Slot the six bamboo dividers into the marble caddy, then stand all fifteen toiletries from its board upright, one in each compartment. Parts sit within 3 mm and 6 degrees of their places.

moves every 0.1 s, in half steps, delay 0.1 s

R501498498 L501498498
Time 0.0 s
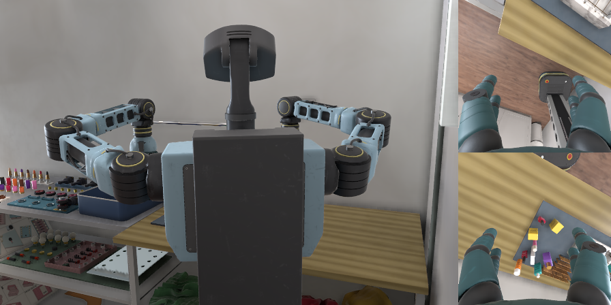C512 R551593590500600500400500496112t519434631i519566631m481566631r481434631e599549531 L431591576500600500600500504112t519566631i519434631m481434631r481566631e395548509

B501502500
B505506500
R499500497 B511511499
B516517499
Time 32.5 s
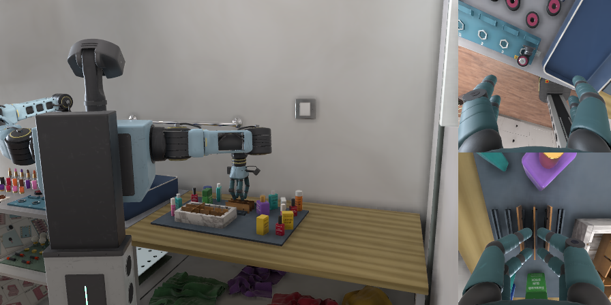C512 R509637663500600500458500409007t519489630i519512631m481512631r481488631e523566588 L330591671500600500600500500112t519566631i519434631m481434631r481566631e292547606

R499528497
R499524497t500504500i500496500m500495500r500504500
R498514499
R498508499i500496500r500504500
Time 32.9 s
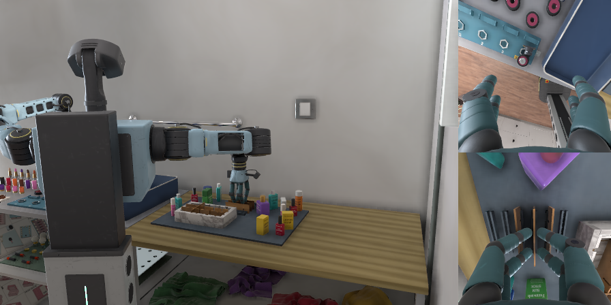C512 R509642662500600500458500409005t519489630i519511631m481511631r481489631e523567589 L330591671500600500600500500112t519566631i519434631m481434631r481566631e292547606

Rt500504500i500496500r500504500
Rt500502499i500496498m500495498r500504498
Rt500506497i500489495m500488494r500511495
Rt500510494i500482490m500481489r500517490
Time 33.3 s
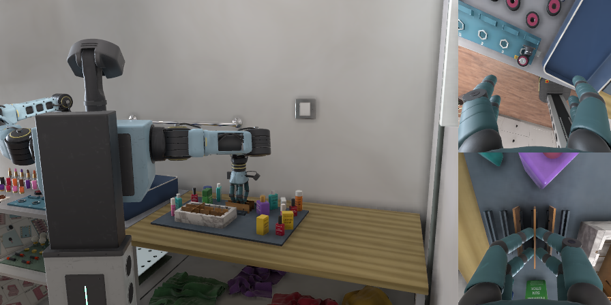C512 R509643663500600500458500409000t519492631i519508631m481508631r481492631e523568589 L330591671500600500600500500112t519566631i519434631m481434631r481566631e292547606

Rt500511495r500517491
R499496497t500510495m500483491r500517491
R499484497
R499470497
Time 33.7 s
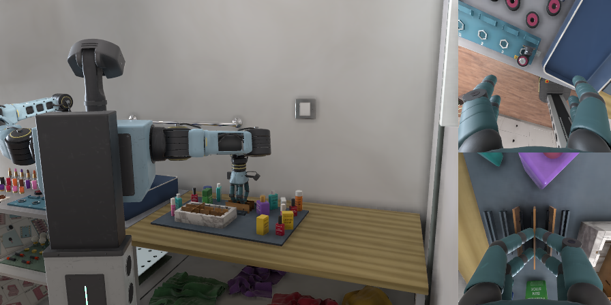C512 R509642663500600500458500409000t519493630i519507630m481506630r481493630e523568589 L330591671500600500600500500112t519566631i519434631m481434631r481566631e292547606

R499450497
R495436496500506500500
R480434486500524500500
R461444473499546502500
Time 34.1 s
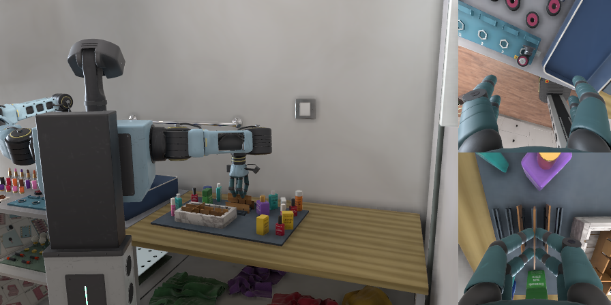C512 R508634662500600501455501410000t519493630i519507630m481506630r481493630e524566588 L330591671500600500600500500112t519566631i519434631m481434631r481566631e292547606

R437454457499576502500
R419462444497600501500
R407470435498614499500
R402474431498620499500
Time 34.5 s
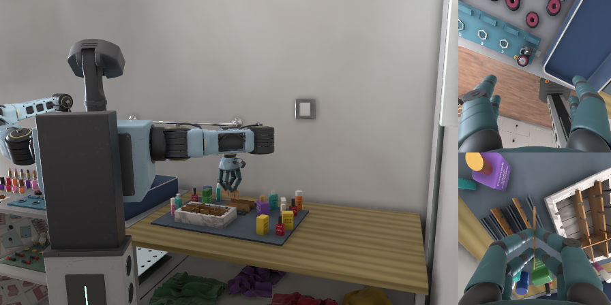C512 R495625653500600501414501449000t519493630i519507630m481506630r481493630e526564583 L330591671500600500600500500112t519566631i519434631m481434631r481566631e292547606

R404480432499618502500
R410484438499610502500
R422492445499594504500e499496508
R436498455499578502500e498494512
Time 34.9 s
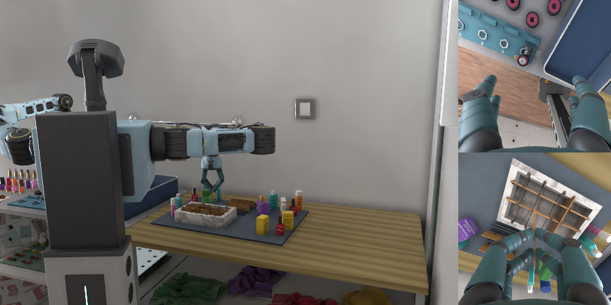C512 R479622642501600501401501515000t519493630i519507630m481506630r481493630e526564582 L330591671500600500600500500112t519566631i519434631m481434631r481566631e292547606

R452510467499558502500
R470520478499538502500
R483526487
R494524493499508502500
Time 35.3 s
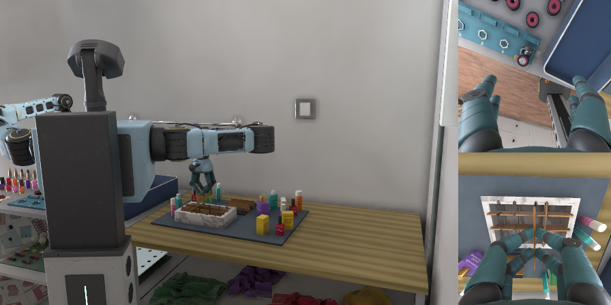C512 R472625638500600501409500542000t519493630i519507630m481506630r481493630e526564583 L330591671500600500600500500112t519566631i519434631m481434631r481566631e292547606

R499516497
hold
R499502497
R499500497
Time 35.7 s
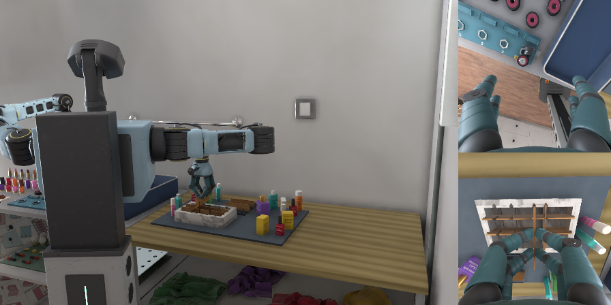C512 R472627638500600500410500543000t519493630i519507630m481506630r481493630e526564583 L330591671500600500600500500112t519566631i519434631m481434631r481566631e292547606

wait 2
R501508498500498500500
R501516498497496501500
R501522498
R501524498
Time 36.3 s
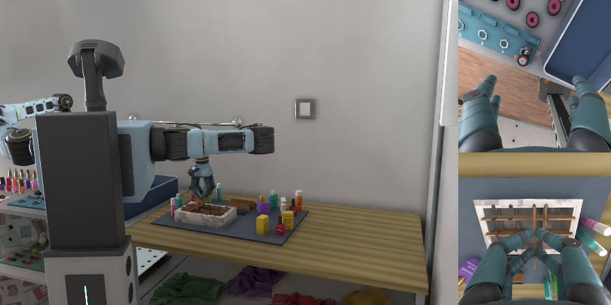C512 R472629638500600500409500542000t519493630i519507630m481506630r481493630e526565583 L330591671500600500600500500112t519566631i519434631m481434631r481566631e292547606

R501526498
R499526497
R499532497
R499534497
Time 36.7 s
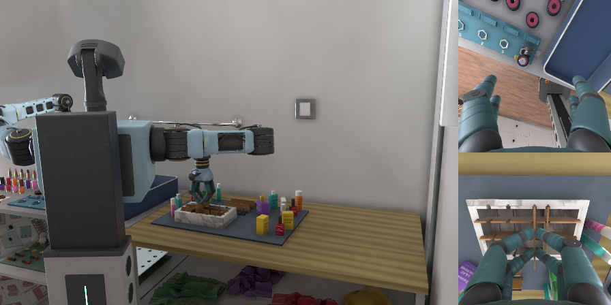C512 R472634638500600499409500541000t519493630i519507630m481506630r481493630e525566584 L330591671500600500600500500112t519566631i519434631m481434631r481566631e292547606

R501530498
R501522498
hold
R499504497
